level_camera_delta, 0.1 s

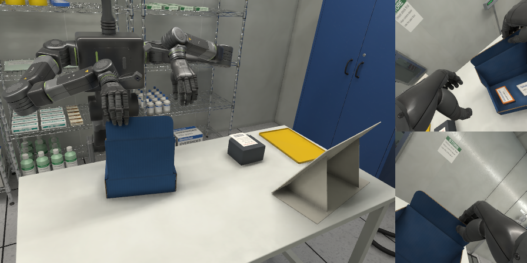R -201 375 795, 24 81 -53, 33 -58 -74, 0, tips 15 43 123, 20 55 126, 2 52 125, -13 51 121, -28 52 109. L -41 354 961, 3 100 -8, -40 9 91, 64, tips 15 -8 125, 21 -87 125, 4 -86 125, -13 -87 121, -27 -89 109. Base. Camera 658, 3 45 89, 100 -6 0

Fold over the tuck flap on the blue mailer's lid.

R499527502477501489500t506536479i499475487m503490494r501496498l501498499 L489507465506500503499t500500500i500500500m500500500r500500500l500500500 B500500500
